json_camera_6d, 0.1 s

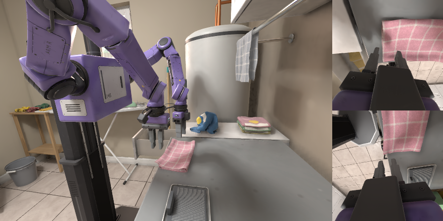R -34 131 578, 3 97 25, 97 3 -23, 20. L 78 120 784, 5 97 22, -47 22 -86, 43. Base. Camera 1222, -6 -97 -25
{"right": {"position": [-0.034, 0.131, 0.578], "rotation": [0.230, -0.251, 0.940, 0.973, 0.030, -0.229], "gripper": 0.020}, "left": {"position": [0.078, 0.120, 0.784], "rotation": [0.883, 0.065, -0.465, -0.467, 0.216, -0.857], "gripper": 0.043}, "base": [0.000, 0.000, 0.000]}

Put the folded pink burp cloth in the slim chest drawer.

{"right": {"position": [-0.034, 0.131, 0.578], "rotation": [0.230, -0.252, 0.940, 0.973, 0.031, -0.230], "gripper": 0.020}, "left": {"position": [0.085, 0.138, 0.784], "rotation": [0.952, 0.020, -0.306, -0.303, 0.211, -0.929], "gripper": 0.043}, "base": [0.000, 0.000, 0.000]}
